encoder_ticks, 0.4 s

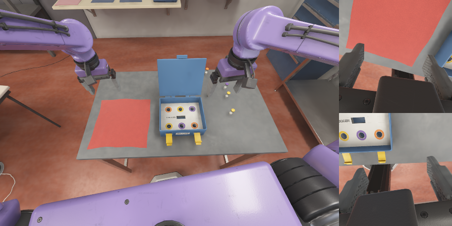R joints 151 65 46 126 -30 -108 86, 386 -255 303, 0 0 -100, 0 -100 0, 94. L joints 151 7 15 99 1 -65 38, 513 185 255, 0 0 -100, 0 -100 0, 94. Torso joints 837. Base. Head -10 60. Camera 115 -11 676, 49 -9 -87, -17 -98 0
3767,2789,2575,3482,1712,824,3021,94,3762,2132,2224,3170,2057,1308,2476,94,837,0,0,2048,1935,2730

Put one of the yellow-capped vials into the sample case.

3715,2820,2548,3444,1629,851,2963,50,3760,2131,2225,3167,2058,1307,2477,94,837,0,0,2048,1935,2730
